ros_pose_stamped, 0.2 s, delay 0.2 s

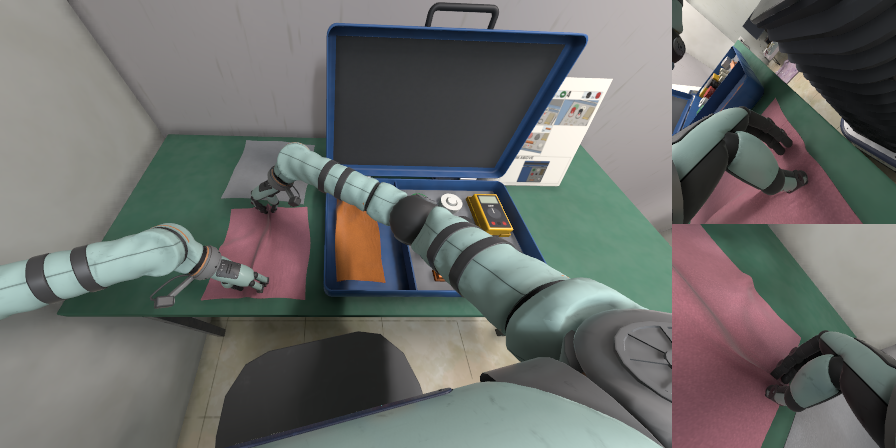R 557 84 793, 0 0 -100, 20 98 0, 9, tips 13 29 104, 18 47 105, 3 54 105. L 337 136 795, 0 0 -100, 21 98 0, 31, tips 12 -18 105, 18 -61 105, 3 -61 105. Base. Head -12 49. Camera 150 -14 1324, 52 -13 -85, -20 -98 3
right_pose: {position: {x: 0.5568, y: 0.0835, z: 0.7926}, orientation: {x: 0.102, y: 0.995, z: 0.001, w: 0.002}}
right_gripper: {position: 0.0092}
right_thumb: {thumb_x: 0.0129, thumb_y: 0.0287, thumb_z: 0.1040}
right_index: {index_x: 0.0179, index_y: 0.0474, index_z: 0.1050}
right_middle: {middle_x: 0.0032, middle_y: 0.0537, middle_z: 0.1047}
left_pose: {position: {x: 0.3365, y: 0.1360, z: 0.7952}, orientation: {x: -0.103, y: -0.995, z: -0.002, w: 0.001}}
left_gripper: {position: 0.0310}
left_thumb: {thumb_x: 0.0124, thumb_y: -0.0176, thumb_z: 0.1046}
left_index: {index_x: 0.0176, index_y: -0.0612, index_z: 0.1052}
left_middle: {middle_x: 0.0034, middle_y: -0.0613, middle_z: 0.1052}
base: {forward: 0.0000, left: 0.0000, turn_left: 0.000}
head: {pan: -0.202, tilt: 0.851}

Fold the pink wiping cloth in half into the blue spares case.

right_pose: {position: {x: 0.5569, y: 0.0835, z: 0.7918}, orientation: {x: 0.102, y: 0.995, z: 0.001, w: 0.002}}
right_gripper: {position: 0.0114}
right_thumb: {thumb_x: 0.0132, thumb_y: 0.0272, thumb_z: 0.1041}
right_index: {index_x: 0.0180, index_y: 0.0483, index_z: 0.1054}
right_middle: {middle_x: 0.0032, middle_y: 0.0540, middle_z: 0.1049}
left_pose: {position: {x: 0.3361, y: 0.1324, z: 0.8021}, orientation: {x: -0.103, y: -0.995, z: -0.002, w: 0.002}}
left_gripper: {position: 0.0309}
left_thumb: {thumb_x: 0.0125, thumb_y: -0.0175, thumb_z: 0.1049}
left_index: {index_x: 0.0176, index_y: -0.0616, index_z: 0.1053}
left_middle: {middle_x: 0.0034, middle_y: -0.0615, middle_z: 0.1053}
base: {forward: -0.0001, left: -0.0002, turn_left: 0.000}
